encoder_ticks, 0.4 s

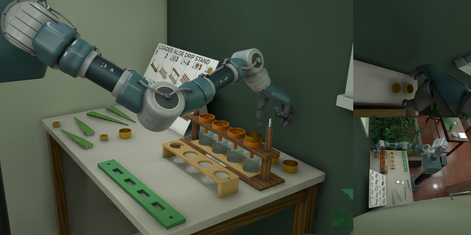R joints 51 31 -35 70 28 -72 32, 713 -268 141, -1 0 -100, 97 -25 -1, 64, tips 15 7 124, 24 86 126, 6 86 126, -10 40 66, -21 39 59. Torso joints 769. Base. Camera -91 -1174 595, 43 83 -35, 89 -46 1
2630,2402,1650,2842,2366,1226,2409,64,15,7,124,24,86,126,6,86,126,-10,40,66,-21,39,59,769,0,0,2048

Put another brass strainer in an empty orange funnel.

2628,2330,1608,2696,2268,1306,2535,64,15,7,124,24,87,126,6,86,126,-10,40,66,-21,39,59,769,0,0,2048
